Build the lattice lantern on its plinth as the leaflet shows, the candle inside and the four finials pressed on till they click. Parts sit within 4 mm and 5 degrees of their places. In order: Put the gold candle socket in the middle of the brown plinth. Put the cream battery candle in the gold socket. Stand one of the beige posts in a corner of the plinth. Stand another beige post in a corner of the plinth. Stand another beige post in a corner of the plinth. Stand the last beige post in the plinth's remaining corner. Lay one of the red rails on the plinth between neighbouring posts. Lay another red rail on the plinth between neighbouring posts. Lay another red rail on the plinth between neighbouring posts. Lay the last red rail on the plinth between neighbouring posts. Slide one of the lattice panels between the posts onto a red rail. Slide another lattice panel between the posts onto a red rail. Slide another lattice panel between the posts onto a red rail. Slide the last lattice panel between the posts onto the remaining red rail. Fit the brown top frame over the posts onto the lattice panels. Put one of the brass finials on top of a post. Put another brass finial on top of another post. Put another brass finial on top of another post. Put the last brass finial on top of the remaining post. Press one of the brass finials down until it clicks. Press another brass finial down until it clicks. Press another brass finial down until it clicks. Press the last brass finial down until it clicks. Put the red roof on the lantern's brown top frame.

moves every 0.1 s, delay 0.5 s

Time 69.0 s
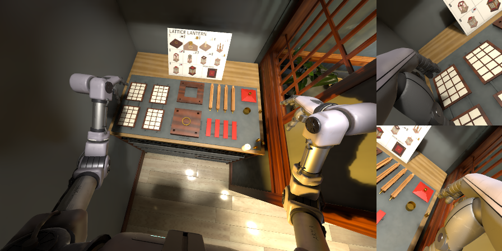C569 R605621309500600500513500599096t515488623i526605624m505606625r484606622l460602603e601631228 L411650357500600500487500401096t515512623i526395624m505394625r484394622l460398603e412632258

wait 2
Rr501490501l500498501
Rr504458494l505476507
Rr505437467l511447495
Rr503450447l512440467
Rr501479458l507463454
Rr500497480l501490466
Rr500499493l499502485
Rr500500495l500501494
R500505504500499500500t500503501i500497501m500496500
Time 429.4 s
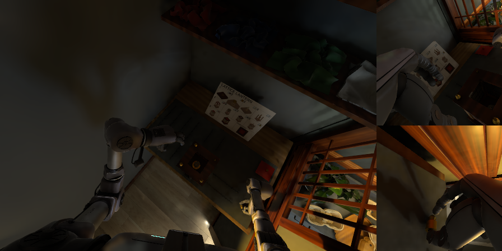C568 R592749205445583488519499402016t515525624i522568625m505544564r488542556l472540552e577650192 L486640283517598493409513460063t515493624i524414626m505414626r489460566l473462559e424650231

R502493500
Rm500500501
hold
hold
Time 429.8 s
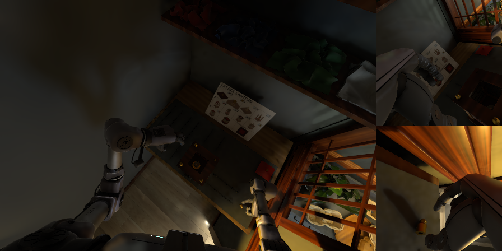C568 R595742206446583488519499402025t515519624i523574625m505543572r489540563l473538558e580648187 L487640283517598493409513460063t515493624i524414626m505414626r489460566l473462559e424650231

hold
hold
R499500501
hold
hold
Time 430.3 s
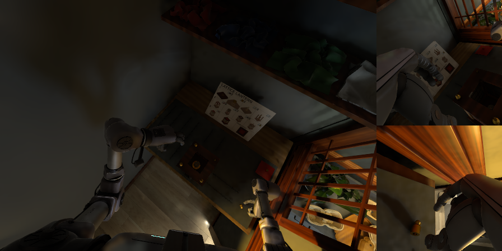C568 R596739206445583488519499402025t515519624i523574625m505544574r489540566l473538559e581647184 L486640283517598493409513460063t515493624i524414626m505414626r489460566l473462559e424650231

hold
Rt500499500i500502501
Rt500493501i501509502
Rt500482502i502520502
Rt500474500i502525499
Rt500477497i502520497
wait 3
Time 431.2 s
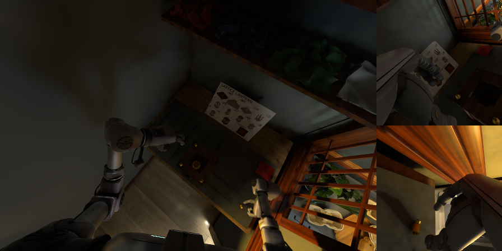C568 R596739206445583488519499402029t515517624i523577626m505544574r489540566l473538559e581647184 L486640283517598493409513460063t515493624i524414626m505414626r489460566l473462559e424650231

hold
hold
hold
hold
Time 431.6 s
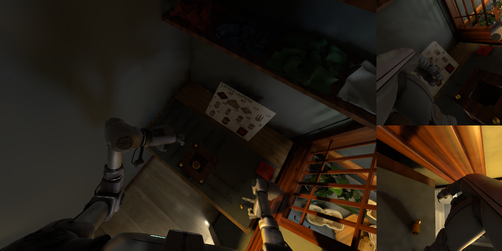C568 R596739206445583488519499402069t515490623i526604625m505544574r489540566l473538559e581647184 L486640283517598493409513460063t515493624i524414626m505414626r489460566l473462559e424650231

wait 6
R501500499501495502500t500508502i499495501
R502500499503488504500t500511502i499491501
R503499499505478506500t500514501i499489500
R504499498505470509500t500512497i499490499
R504498497505465511500t500510492i499490494
R504498498504463511500t500509488i499490490
R504497498502462511500t501509487i500490487
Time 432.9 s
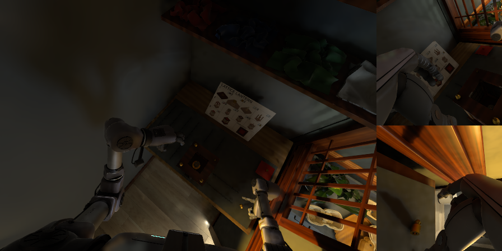C568 R596739206445583488520499402071t515488623i526604625m505544574r489540566l473538559e581647184 L486640283517598493409513460063t515493624i524414626m505414626r489460566l473462559e424650231

R503497498500463511500t501510491i500491490
R503497498498462512500t500505496i500496495
R502497498496462512500t500504499i500497498
R501496498494462511500
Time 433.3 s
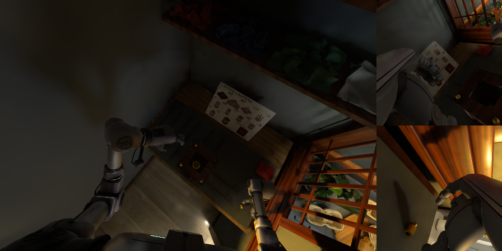C568 R597739205442577473553510416047t515505623i524590625m505544574r489540566l473538559e576648183 L486640283517598493409513460063t515493624i524414626m505414626r489460566l473462559e424650231

R501496497492463511500t500504499i500497499m500500499r500500499
R501496497490463511500t500501500i500499500m500500499r500500501
R500496497488464511500t500501500i500499500r500500501
R499496497486464511500t500503499i500497499m500500499r500500499l500500499
